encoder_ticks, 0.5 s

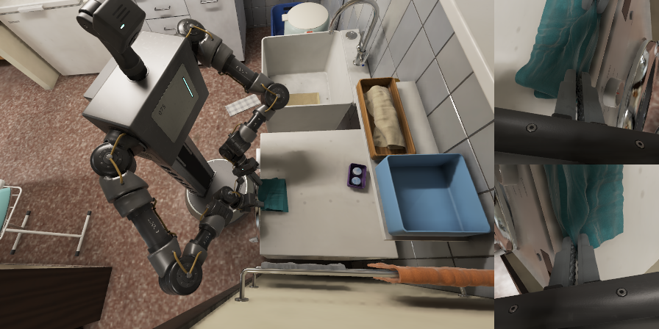R joints 64 40 -114 123 -12 -62 13, 450 -152 37, 58 25 -78, 71 31 63, 5. L joints 63 -1 -115 109 -57 -83 -75, 411 -58 41, 70 -32 -64, -71 -31 -63, 4. Torso joints 846. Base. Camera 592 -356 1042, -24 33 -91, 93 34 -12
2775,2507,751,3447,1907,1344,2194,5,2765,2035,738,3288,1401,1099,1193,4,846,0,0,2048

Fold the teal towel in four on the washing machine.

2614,2521,706,3430,2542,1401,1610,6,2697,2014,739,3243,1365,954,1132,5,846,0,0,2048
